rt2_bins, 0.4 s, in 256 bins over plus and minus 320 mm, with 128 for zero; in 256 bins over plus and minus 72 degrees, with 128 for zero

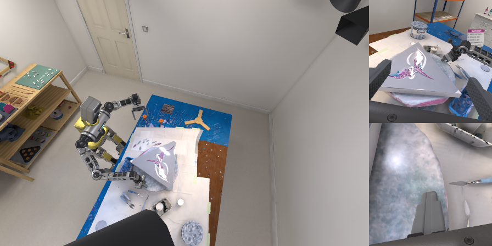R 665 -336 872, 51 -8 -86, 4 -99 12, 0. L 448 161 1218, 59 -75 -29, -79 -62 0, 110. Base. Camera 986 -613 2489, -9 55 -83, 96 27 7

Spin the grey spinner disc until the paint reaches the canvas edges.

0 147 129 128 128 114 130 254 128 128 128 128 128 128 0 128 128 128
